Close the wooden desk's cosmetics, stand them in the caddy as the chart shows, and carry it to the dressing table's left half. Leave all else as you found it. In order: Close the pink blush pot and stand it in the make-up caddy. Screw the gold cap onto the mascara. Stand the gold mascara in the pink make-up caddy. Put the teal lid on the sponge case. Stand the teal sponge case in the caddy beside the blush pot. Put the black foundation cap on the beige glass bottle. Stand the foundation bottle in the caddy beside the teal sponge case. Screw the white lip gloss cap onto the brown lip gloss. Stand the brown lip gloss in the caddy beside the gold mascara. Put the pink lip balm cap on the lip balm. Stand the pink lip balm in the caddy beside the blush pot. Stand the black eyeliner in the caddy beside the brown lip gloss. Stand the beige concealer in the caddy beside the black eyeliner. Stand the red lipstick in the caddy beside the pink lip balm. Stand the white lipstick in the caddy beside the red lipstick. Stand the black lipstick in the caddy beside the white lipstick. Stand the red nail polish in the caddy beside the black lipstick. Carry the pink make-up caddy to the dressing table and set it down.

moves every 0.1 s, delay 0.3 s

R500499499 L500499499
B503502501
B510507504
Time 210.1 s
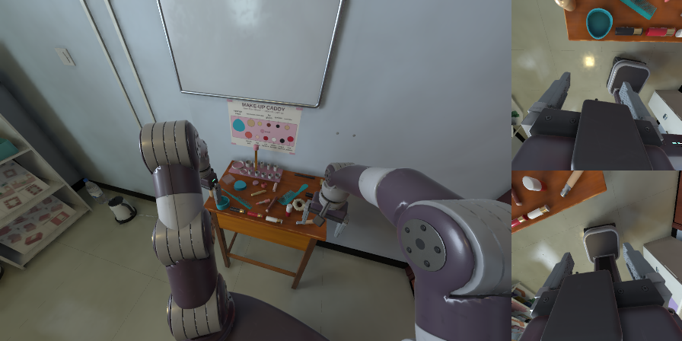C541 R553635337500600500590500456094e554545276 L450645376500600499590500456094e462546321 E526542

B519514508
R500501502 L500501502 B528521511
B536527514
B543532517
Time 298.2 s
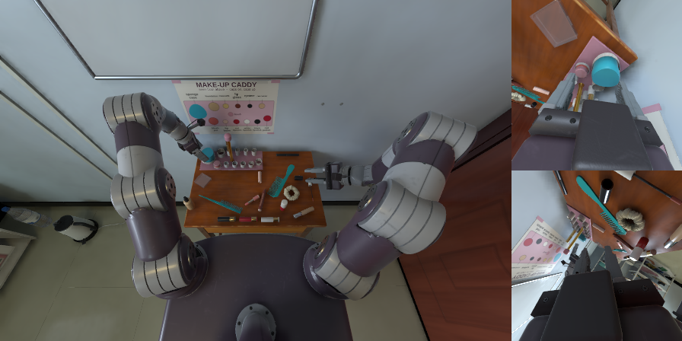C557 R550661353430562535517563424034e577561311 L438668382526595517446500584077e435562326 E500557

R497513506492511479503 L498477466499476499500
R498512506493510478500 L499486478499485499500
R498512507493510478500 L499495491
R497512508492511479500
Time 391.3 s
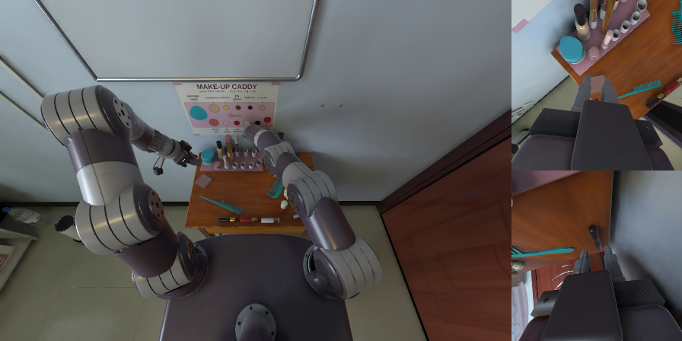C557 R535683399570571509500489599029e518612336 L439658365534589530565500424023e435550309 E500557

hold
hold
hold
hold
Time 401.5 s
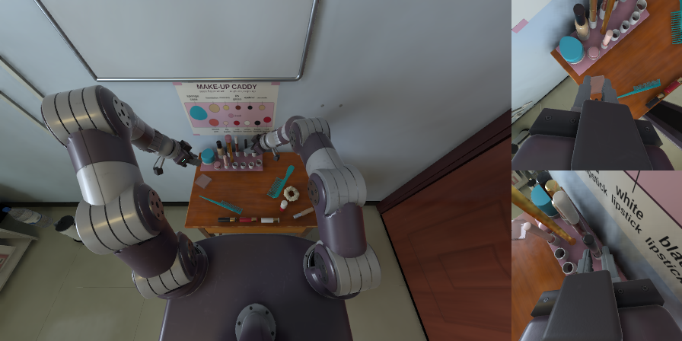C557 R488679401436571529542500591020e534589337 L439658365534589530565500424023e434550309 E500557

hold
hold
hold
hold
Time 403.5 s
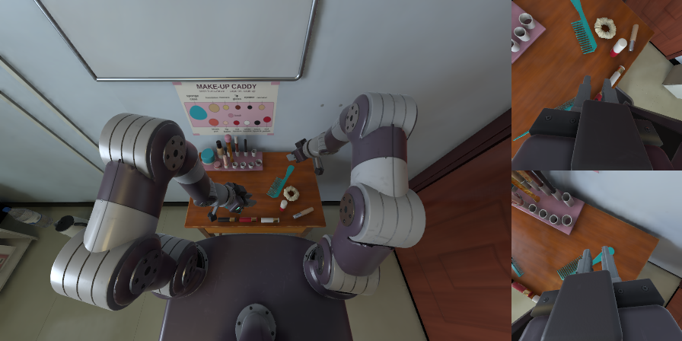C557 R543661376469585542582501558020e555554315 L500666322556579525549493413023e463552295 E500557

R526494487497508497500 L546518488500503504500
R509498495 L546521494500503505500
Re500500500 L545524501500504506500e547519510
L541524506500504506500
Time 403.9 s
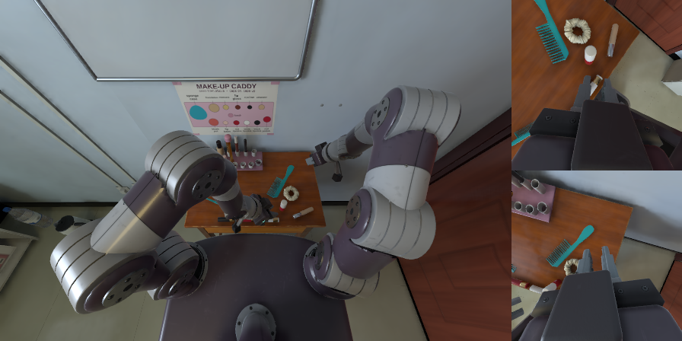C557 R559658369479589542590500544020e559549310 L518672316553582522545495411023e474556291 E500557

L526516505500502504500
L509505501
R498498498
hold
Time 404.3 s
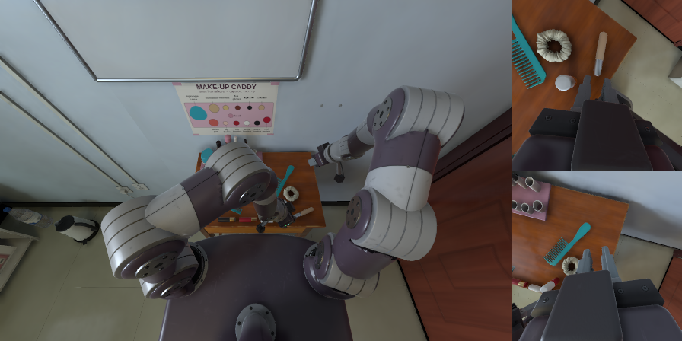C557 R559659368480589541590500543020e559549309 L536683317545587520541499409023e493566293 E500557

hold
hold
hold
hold
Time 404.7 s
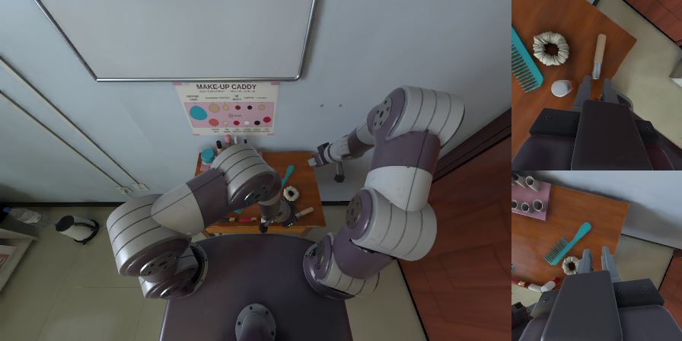C557 R560658368481589541590500543020e560549309 L537683317546587520541500409023e494567294 E500557

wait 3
R498499499 L498499500
R497499499
hold
hold
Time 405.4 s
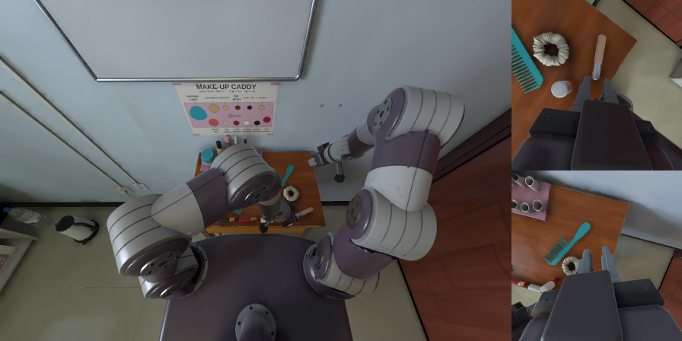C557 R559659368480589541590500543020e560549309 L537683317546587520541500409023e493567294 E500557

hold
L502507500501501500500
L505514502
L506515503
L506513502
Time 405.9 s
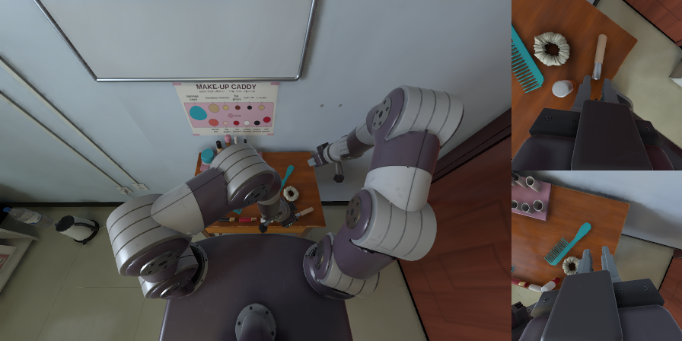C557 R559659368480589541590500543020e560549309 L537684317546587520541500409023e494568294 E500557

L505509501
L503506501
R499498499 L502505501
L502504501
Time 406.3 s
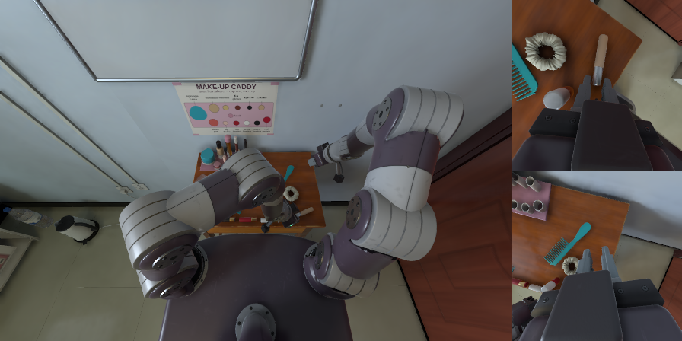C557 R559659368480589541590500543020e560549309 L540690319546587520540500408023e497574296 E500557

hold
hold
L500500499500500500476
hold
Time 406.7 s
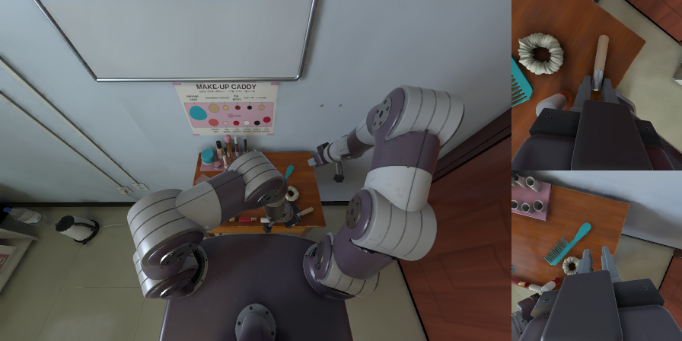C557 R559658368480589541590500543020e560549309 L541692319546587520540500408023e499575297 E500557

L499500500
hold
hold
hold
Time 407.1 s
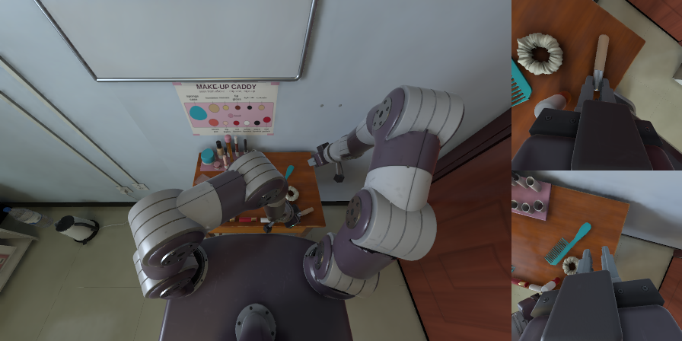C557 R559658368480589541590500543020e560549309 L541692319546587520540500408016e499575297 E500557

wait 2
L498486499501501500500
L496472498501504502500
L489464494503513508500
L481463491506522514500
R499499499 L476464491509527519500
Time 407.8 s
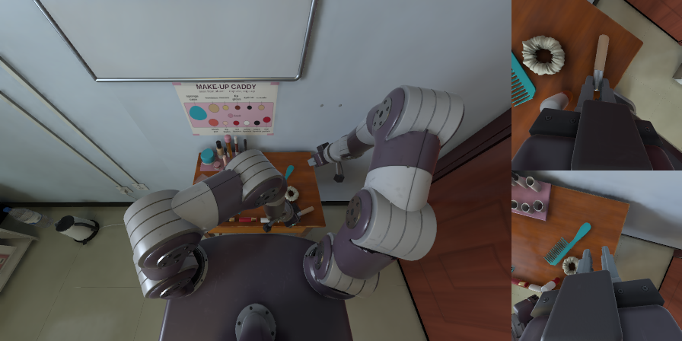C557 R559658368480589541590500543020e560549309 L540687319545587520538501407016e496570295 E500557

L474465494510529521500
L474468499512528521500
L475472505513527522500
L476474512514526522500
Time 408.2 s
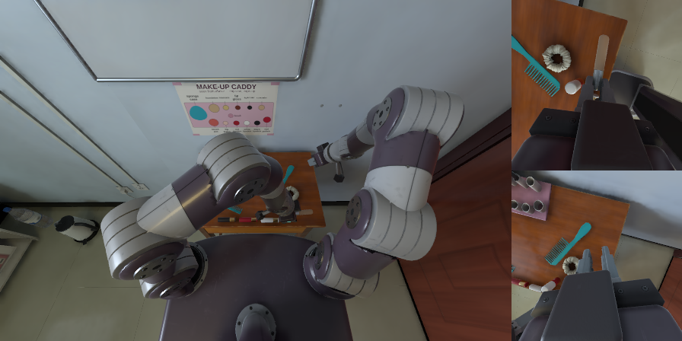C557 R559658368480589541590500543020e560549309 L531671316529594516499517401016e491553291 E500557

L476477519515526522500
L476480528516524521500
L477482536517522520500
L478487543517521520500
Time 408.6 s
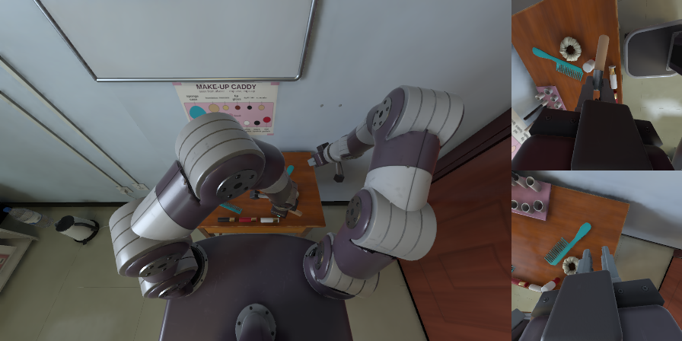C557 R559658368480589541590500543020e560549309 L521660321507596528454528416016e487544286 E500557

L479490549517520519500
L480493552517517517500
L482495553516515515500
L483497553515514514500
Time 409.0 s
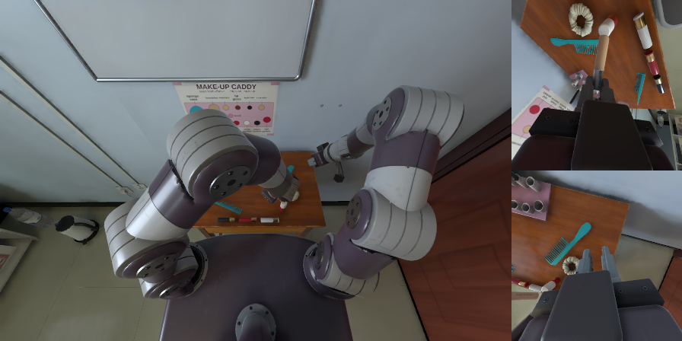C557 R559658368480589541590500543020e560549309 L511655339492587549422526443016e486545289 E500557

L484499553514513512500
L486500553513511511500
L486501553512510511500
L487503552511509510500
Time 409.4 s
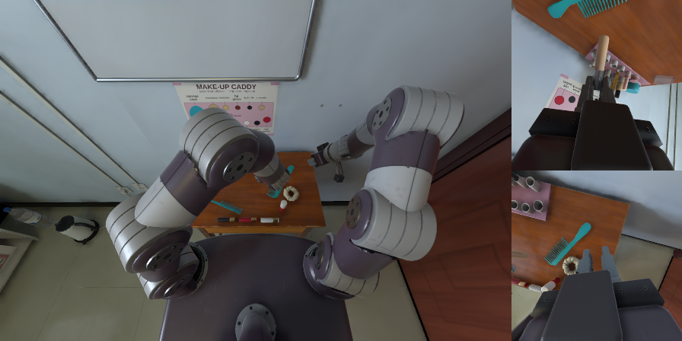C557 R559658368480589541590500543020e560549309 L504654362488573568408517465016e486552298 E500557

L487504552511509508500
L488504552511509508500
L488505548510508508500
L491510534507506506500
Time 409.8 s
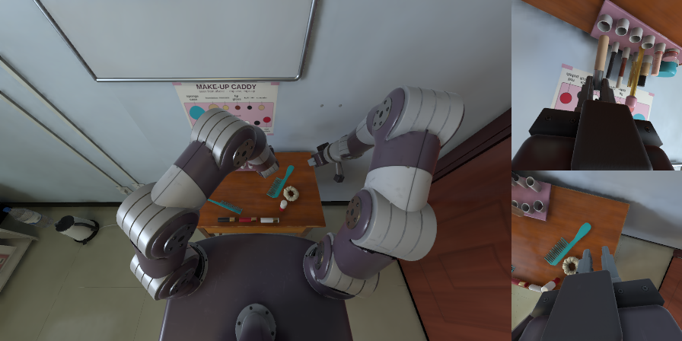C557 R559658368480589541590500543020e560549309 L499656385489560580402507480016e485562310 E500557

L495513518504503503500
L498509506
L499502501501501500500
L499499499
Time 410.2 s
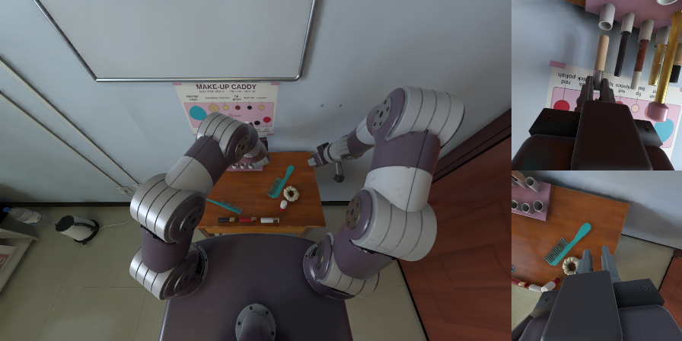C557 R559658368481589541590500543020e560549308 L495660400491551585401500489016e483570317 E500557

hold
hold
hold
hold
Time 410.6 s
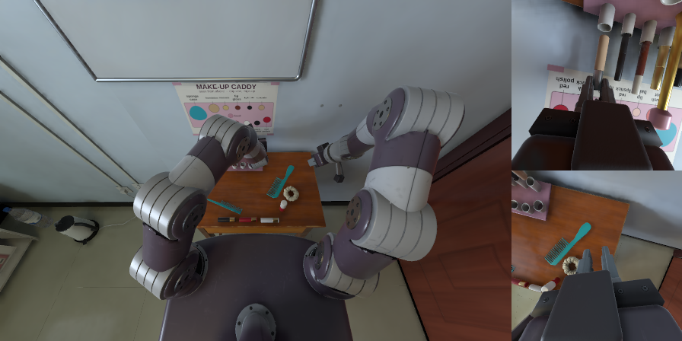C557 R559658368480589541590500543020e560549308 L495661401491550586401500490016e483573319 E500557

L500502499
L501504498
L501506498
L500507499
L500507499
L500505499
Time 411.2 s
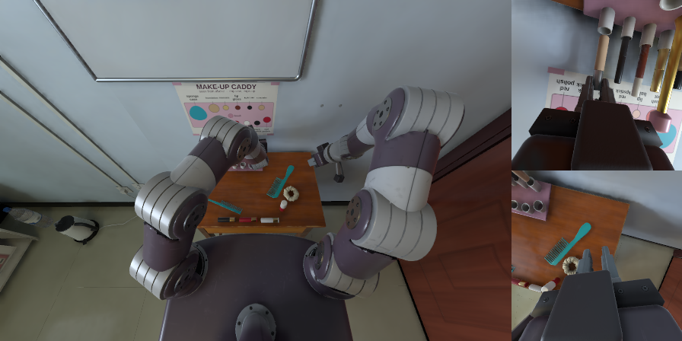C557 R559658368480589541590500543020e560549308 L496663401491550586401500490016e484574320 E500557

L499502499
hold
hold
hold
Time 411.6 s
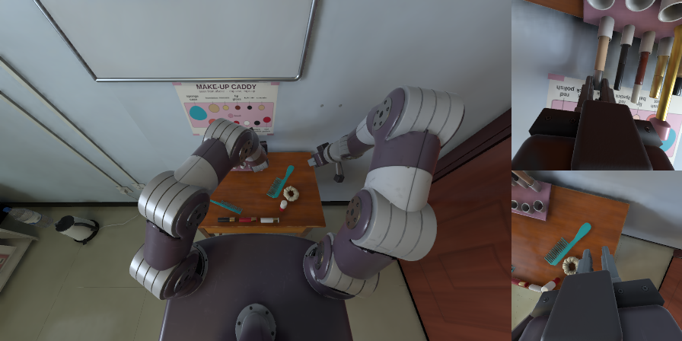C557 R559658368480589541590500543020e560549308 L496666401491550586401500490016e484577320 E500557

L499508499
L499515499
L500514500
L500510499500500500510
L499505499500500500508
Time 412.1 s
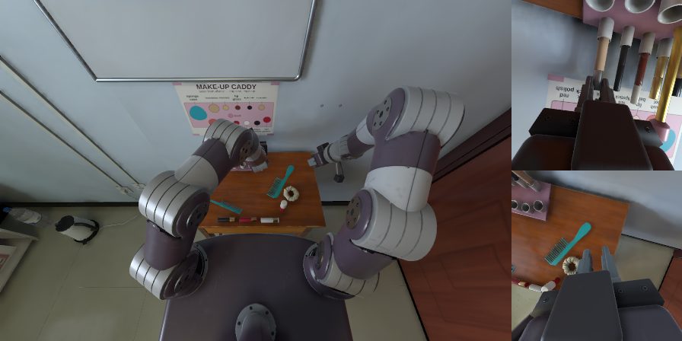C557 R559658368480589541590500543020e560549309 L496669401491550586401500490016e485579322 E500557

hold
hold
hold
hold
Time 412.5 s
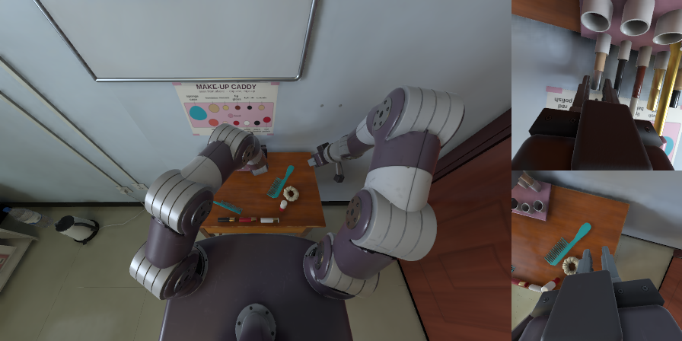C557 R559658368480589541590500543020e560549308 L496672401491550586401500490024e485582322 E500557

hold
L502490488500499499500
L503483477499497497500
L500488473494490491500
L496498475490483485503
L493504477487478481500
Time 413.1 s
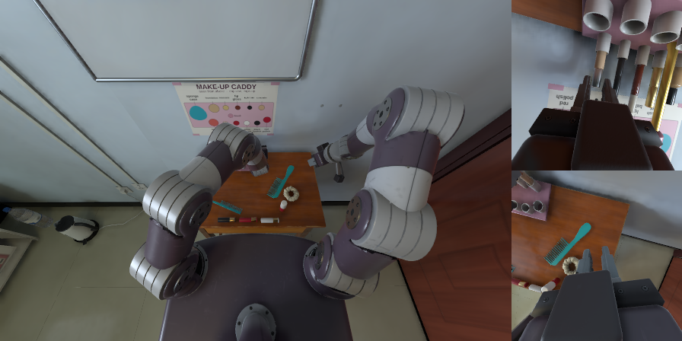C557 R559658368480589541590500543020e560549308 L497669396491551586401502488024e486578319 E500557

L492506476486476480503
L493505475487474480500
L493504475487472480500
L493504475488471481500
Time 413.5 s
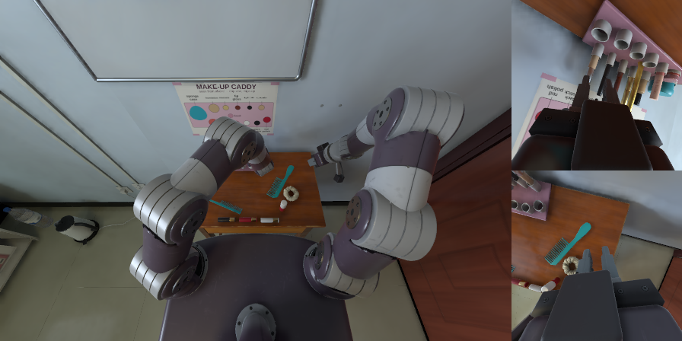C557 R559658368480589541590500543020e560549309 L494670386482568571412522457028e486570315 E500557

L493504475488471481503
L494503475489470482500
L494502475489469483500
L494503474489468484500
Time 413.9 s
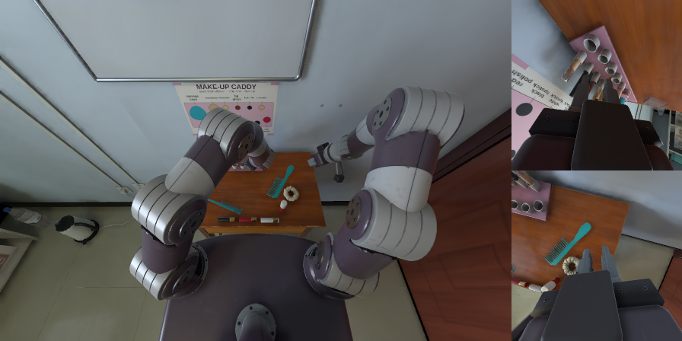C557 R559658368480589541590500543020e560549309 L492671377478582553441532426031e485565315 E500557

L494502474489467485503
L495502475489466486500
L495502475489466486500
L495501475490465487500
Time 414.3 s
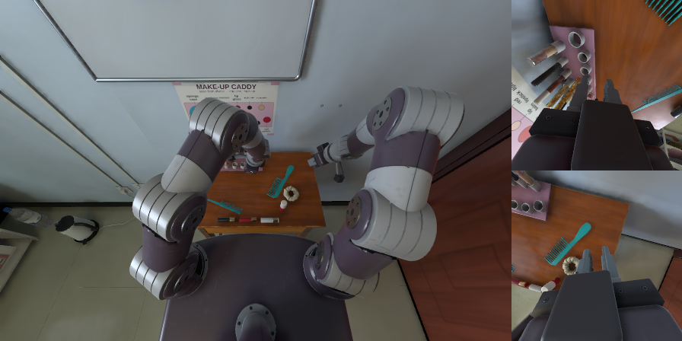C557 R559658368480589541590500543020e560549309 L490672365482595526496526404034e482559316 E500557

L496500475490465488503
L496501475489465489500
L497501476489464489500
L497501477488464490500
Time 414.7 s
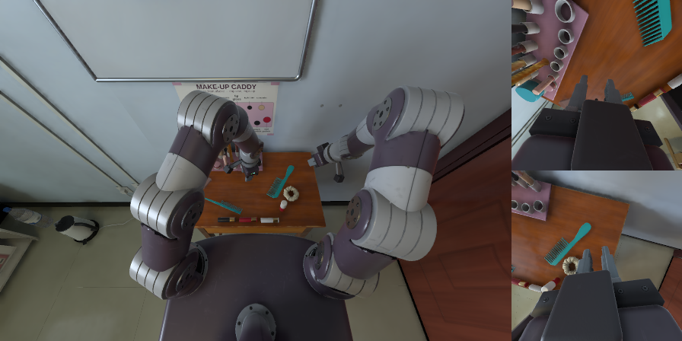C557 R559658368480589541590500543020e560549309 L488673355492600505548509413037e477557317 E500557

L497501477488464491503
L497501477488463491500
L497502478488463492500
L497502478487464493500
